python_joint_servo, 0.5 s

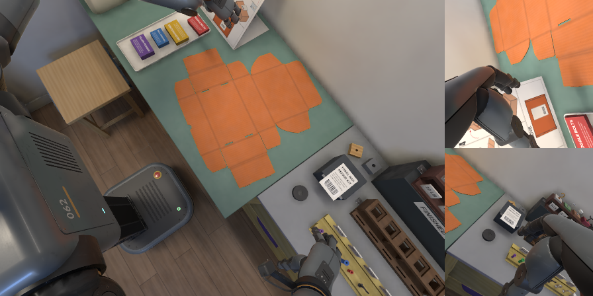R joints 16 140 -51 126 -35 10 158, 434 -399 1029, 0 0 -100, 100 0 0, 96, tips 17 -13 122, 29 106 123, 6 107 125, -18 107 121. L joints 59 67 -67 92 61 -54 -25, 687 330 956, 27 57 -78, -53 76 37, 96, tips 17 13 122, 29 -106 123, 6 -107 125, -18 -107 121. Torso joints 681. Base. Camera 316 -180 1595, 18 16 -97, 82 -56 6
right.servo_j([0.275, 2.446, -0.898, 2.193, -0.617, 0.172, 2.749])
right.gripper.move(0.096)
right.move_thumb(0.017, -0.013, 0.122)
right.move_index(0.029, 0.106, 0.123)
right.move_middle(0.006, 0.107, 0.125)
right.move_ring(-0.018, 0.107, 0.121)
left.servo_j([1.026, 1.165, -1.165, 1.612, 1.056, -0.945, -0.436])
left.gripper.move(0.096)
left.move_thumb(0.017, 0.013, 0.122)
left.move_index(0.029, -0.106, 0.123)
left.move_middle(0.006, -0.107, 0.125)
left.move_ring(-0.018, -0.107, 0.121)
torso.move(0.681)
base.move(0.000, 0.000, 0.000)

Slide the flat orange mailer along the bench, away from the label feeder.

right.servo_j([0.276, 2.446, -0.898, 2.193, -0.617, 0.172, 2.749])
right.move_index(0.029, 0.106, 0.124)
left.servo_j([0.979, 1.073, -1.042, 1.456, 1.362, -0.965, -0.205])
